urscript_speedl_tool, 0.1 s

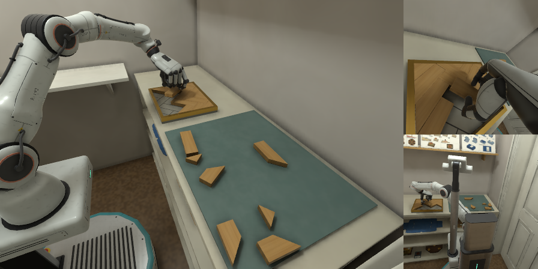R -142 416 935, 3 100 2, 93 -2 -37, 21, tips 24 37 155, 24 96 157, 9 64 90, -15 61 80, -32 59 73. Base. Camera 1326, 0 61 79, 100 0 0

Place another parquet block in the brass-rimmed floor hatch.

speedl(in_tool([0.007, -0.042, 0.034, 0.00, 0.00, 0.00]), a=5)
rq_move(244)
set_thumb([0.000, 0.000, 0.000])
set_index([0.000, 0.000, 0.000])
set_middle([0.000, 0.000, 0.000])
set_ring([0.000, 0.000, 0.000])
set_little([0.000, 0.000, 0.000])
set_base([0.000, 0.000, 0.00])
